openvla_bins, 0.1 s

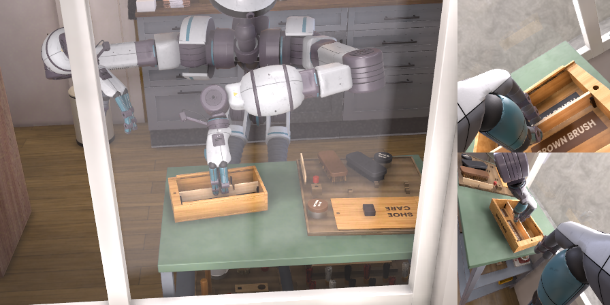R -337 -100 1908, 4 88 47, 72 30 -63, 119, tips 21 -14 152, 30 130 154, 6 130 155. L -31 101 1843, 5 89 45, -16 -43 89, 0, tips 22 -47 153, 30 -67 155, 6 -67 154. Camera 1002, -4 -88 -47

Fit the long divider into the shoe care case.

128 128 128 128 128 128 255 128 128 128 128 128 128 128 128 128 128 130 129 128 128 128 0 128 128 128 128 128 128 128 128 128
